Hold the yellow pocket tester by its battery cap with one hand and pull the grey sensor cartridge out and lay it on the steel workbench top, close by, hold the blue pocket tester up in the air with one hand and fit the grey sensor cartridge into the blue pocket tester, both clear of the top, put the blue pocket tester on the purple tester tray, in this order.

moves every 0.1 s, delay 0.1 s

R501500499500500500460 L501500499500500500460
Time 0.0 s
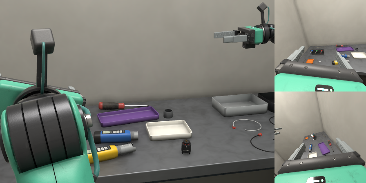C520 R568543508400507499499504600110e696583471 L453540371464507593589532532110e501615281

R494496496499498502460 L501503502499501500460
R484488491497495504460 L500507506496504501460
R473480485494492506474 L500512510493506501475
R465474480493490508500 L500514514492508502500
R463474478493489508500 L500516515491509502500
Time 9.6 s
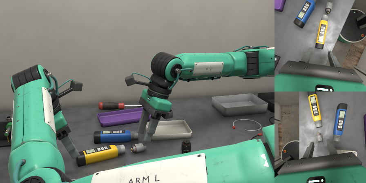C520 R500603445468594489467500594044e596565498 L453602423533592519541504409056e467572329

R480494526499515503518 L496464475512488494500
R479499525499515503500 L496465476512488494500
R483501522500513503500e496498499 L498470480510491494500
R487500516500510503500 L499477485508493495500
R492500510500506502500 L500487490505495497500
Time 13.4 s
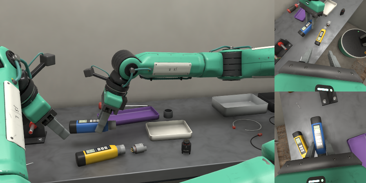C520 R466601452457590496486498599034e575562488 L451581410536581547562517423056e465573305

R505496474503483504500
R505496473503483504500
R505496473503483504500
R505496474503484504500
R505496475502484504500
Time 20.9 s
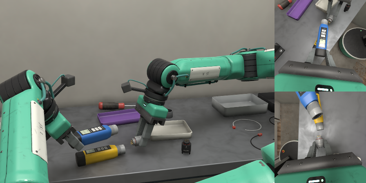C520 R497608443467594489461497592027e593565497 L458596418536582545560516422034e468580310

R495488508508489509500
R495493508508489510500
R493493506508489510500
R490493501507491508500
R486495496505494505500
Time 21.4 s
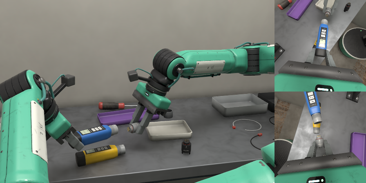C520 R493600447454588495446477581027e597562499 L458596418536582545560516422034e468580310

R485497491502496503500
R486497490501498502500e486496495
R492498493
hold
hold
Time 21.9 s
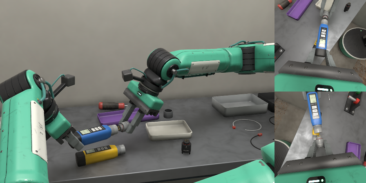C520 R486598443449586496442470575027e591560497 L458596418536582545560516422034e468580310

hold
hold
R500501499499501499500
R499501498498501498500
R498501498
R498500498
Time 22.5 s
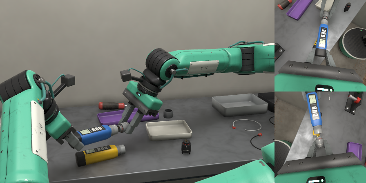C520 R486598443450587495442472577027e590560497 L458596418536582545560516422034e468580310

R498500498
R498500497
R498500497
R497500497
R497500496499500501500
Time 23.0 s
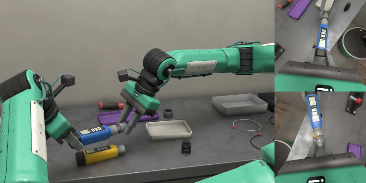C520 R484598442451587495442472577027e588560496 L457596418535582545560516422034e468580310

R497500496
R498499496
R498500497
L503500501
hold
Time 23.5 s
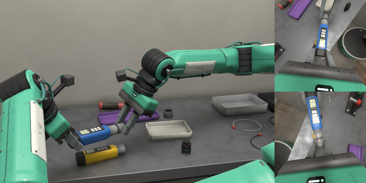C520 R483598441450587494442472577027e587561495 L457596418535582545560516422034e468580310

hold
R498500497
R496499495
R495499494499499501500
R494499493499499502500
R494499493
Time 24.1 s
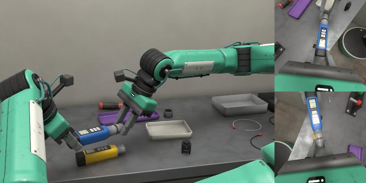C520 R482598441451587494442472577027e586561495 L457596418535582545561516422034e468579310

R493499492499499502500
R493499492498499503500
R493499492
hold
hold
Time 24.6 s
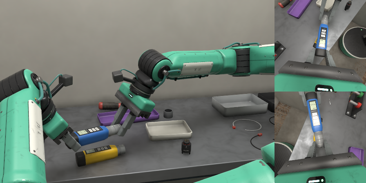C520 R480598439450586493442472577027e585561494 L456596417534583544561516422034e468579310

R499499497499500501500
R503499499500500500500
R505500501
R505501502500500500500
R504501503
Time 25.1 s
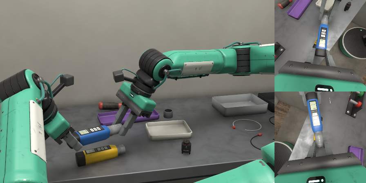C520 R482598440450586494442472577027e586561495 L457596418535582545560516422034e468579310

R504501503501500500500
hold
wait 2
R501500500
R500500499500500500525
hold
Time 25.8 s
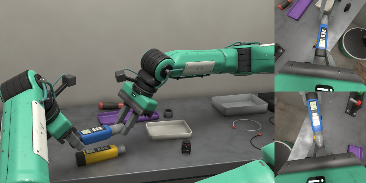C520 R483598441450587494442472576027e587561495 L458596419535582545560517422034e468580310

hold
hold
R500500498
R492500492498500500500
R484499486495499499500
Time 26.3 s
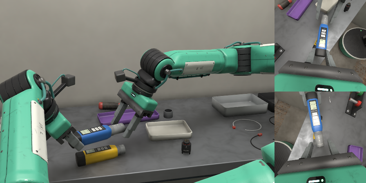C520 R482598440450587494442472577052e586561495 L458596418536582545560516422034e468580310

R479498481494498499500
R477498480494498500500
R479498482494498500500
R484498486495499500500
R492499492
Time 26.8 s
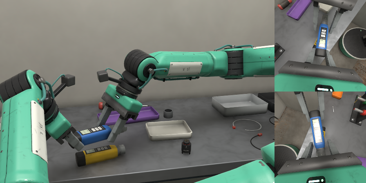C520 R471597431452586484439481577052e576562488 L458596418536582545560516422034e468580310

hold
hold
R501500500500500500460
R501500499500500500460
R501500499500500500460
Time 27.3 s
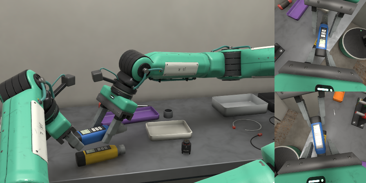C520 R469596430452586482439482578050e574563487 L458596418536582545560516422034e468580310

R501501500500500500466
hold
hold
R501500500
hold
hold
L501500499500501500531
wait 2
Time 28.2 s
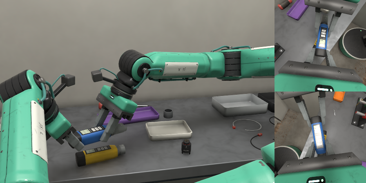C520 R469597429452586482439483578034e574563487 L458596418536582545560516422047e468580310

hold
R506500504 L499495497
R515502512 L495487492501500500500
R521502526499502500500 L491478488501499500500
R521502539499504499500 L488471484501499499500
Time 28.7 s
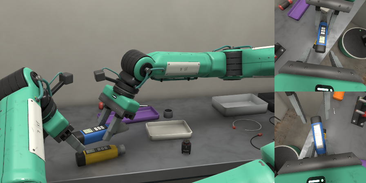C520 R472597432452586482439483577034e577563489 L456594417536582545560517422065e467579309

R518501548498506497500 L488472484
R513501552497508496500 L490479487
R509500554497509496500 L494487492501500500500
R509500555498509496500 L498494496
R509500555498509496500
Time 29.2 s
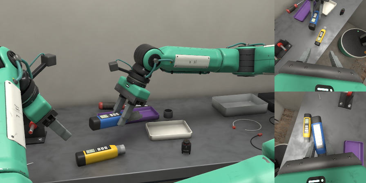C520 R480598457455588484448489585034e592562497 L451581410536581547561517423065e465573306

R509500554498509496500
R509499554498509496500
R509499554498509496500
R508504550498508497500
R507511543498508497500
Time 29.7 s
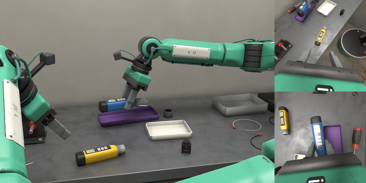C520 R485597487459590487463497593034e599559501 L451581410536581547561518423065e465573305

R506517531499506498500
R503520515500503499500
R502517504
R501509500500500500500
hold
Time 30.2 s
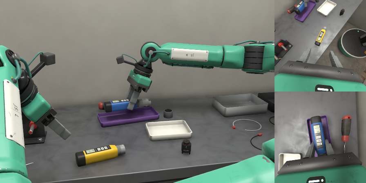C520 R487606502461591488471500596034e601561501 L451581410536581547561518423065e465573305

hold
hold
hold
R500506499
R500513498
R501515498
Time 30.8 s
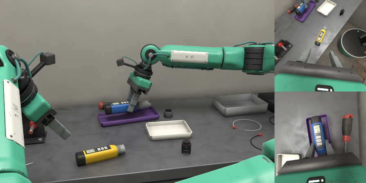C520 R487608502461591488471500596034e601562501 L451581410536581547561518423065e465573305

R501513499
R501510499
R501508499
R501504499
hold
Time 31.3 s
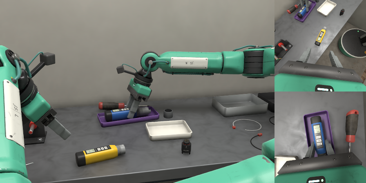C520 R487614501461591488471500596034e601565500 L451581410536581547561518423065e465573305

hold
R501500500
R501500500500500500513
hold
hold
hold
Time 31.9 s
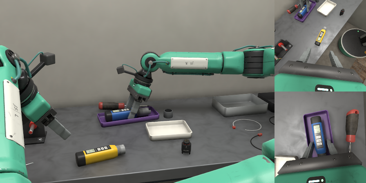C520 R487614501461592488471500596047e601565500 L451581410536581547561518423065e465573305

R501498500
R505489501
R511478502
R516466504
R518458505
R519455505
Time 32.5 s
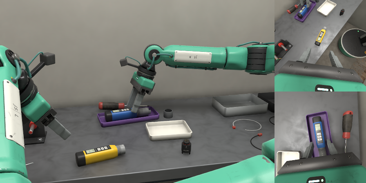C520 R491605502461591488471500596047e605561502 L451581410536581547561518423065e465573305

R519458505e514478508
R515467504e510481506
R511477502e506490503
R506489501
R502497500
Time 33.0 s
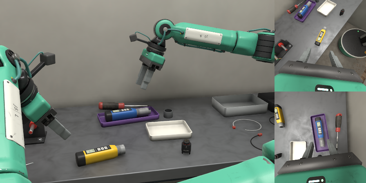C520 R499585505461591488471500596047e612552506 L451581410536581547561518423065e465573305

hold
hold
hold
hold
hold
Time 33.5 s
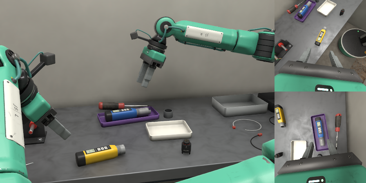C520 R500584505461591488471500596047e612552506 L451581410536581547561518423065e465573305

hold
hold
hold
